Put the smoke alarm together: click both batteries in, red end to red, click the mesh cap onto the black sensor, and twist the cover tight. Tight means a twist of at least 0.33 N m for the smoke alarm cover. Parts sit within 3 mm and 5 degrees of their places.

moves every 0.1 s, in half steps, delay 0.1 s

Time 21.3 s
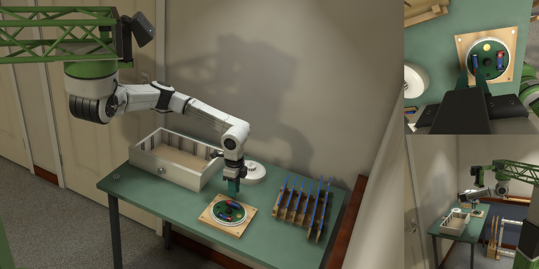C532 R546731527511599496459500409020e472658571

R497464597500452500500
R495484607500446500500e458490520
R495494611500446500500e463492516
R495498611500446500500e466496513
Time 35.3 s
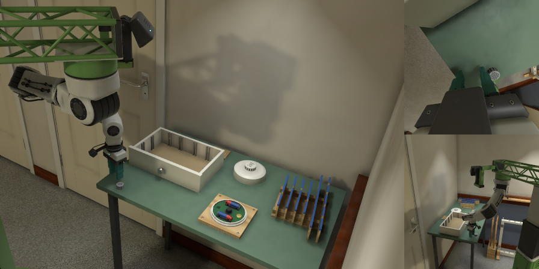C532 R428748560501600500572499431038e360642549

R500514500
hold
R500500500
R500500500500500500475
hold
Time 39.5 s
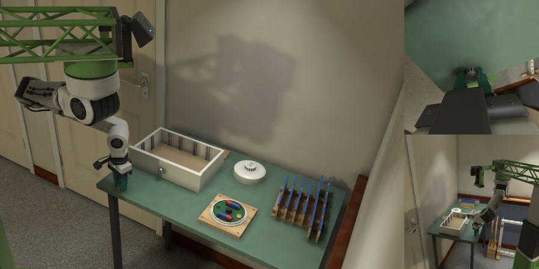C532 R436751546500600500572500431027e363652550

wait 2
R500492500
R502482498
R511462498
R523444494
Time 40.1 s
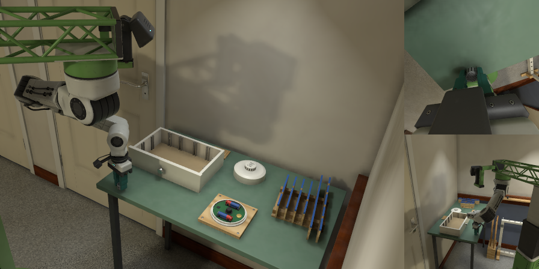C532 R436748546500600500572500431027e363651550

R549434485
R574438477
R593458472
R602478470
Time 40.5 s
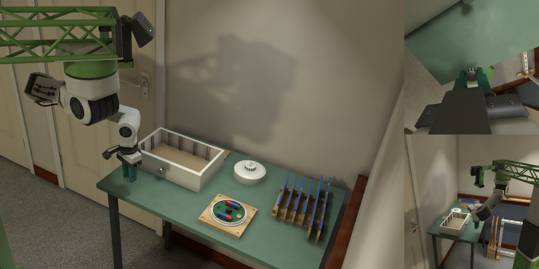C532 R448735543500600500572500431027e369650556

R609492466
R609498466
R608502468
R606502468
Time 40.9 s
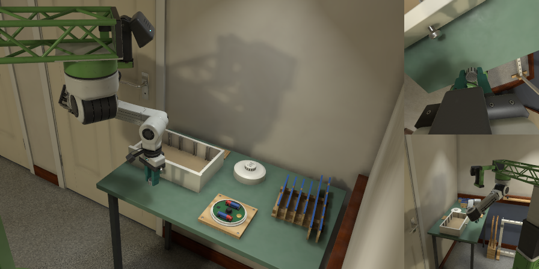C532 R471734536499600500572500431027e393664568

R606500468
R606500468
R608500468e627528502
R608500468
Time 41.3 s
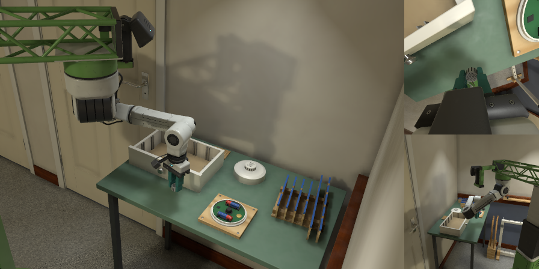C532 R494734529499600500572500431027e420675572

R606500468
R606500468
R608500470
R608500470502500498500e609496475
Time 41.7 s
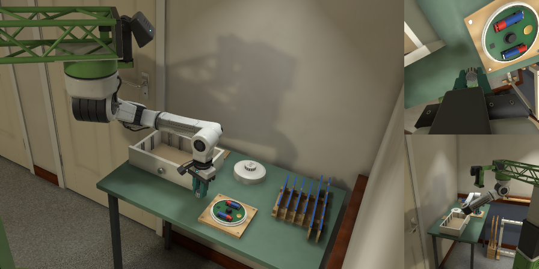C532 R517734522499600500572500431027e446679569

R604504472e602492471
R595508475e588494467
R574518479e561498471
R551524488
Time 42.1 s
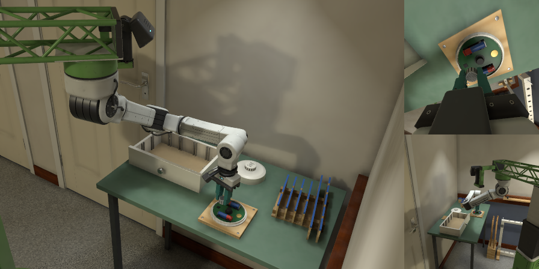C532 R537735515499600500572501431027e468678562

R525522498
R510514502
hold
R500500500
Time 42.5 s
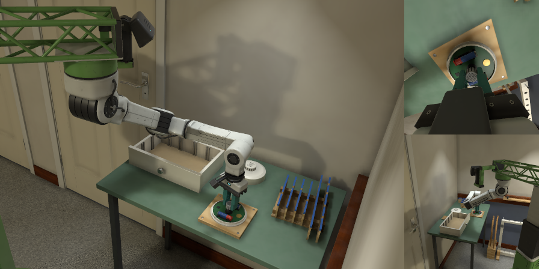C532 R542740514500600500572501431027e473679559

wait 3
R498502500
R498506500498500500500
R498510500
R498510500
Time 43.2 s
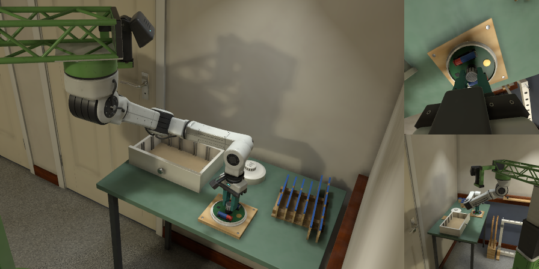C532 R542740514500600500572500431027e472679559

R498510500
R500512500
R500512500
R500510500
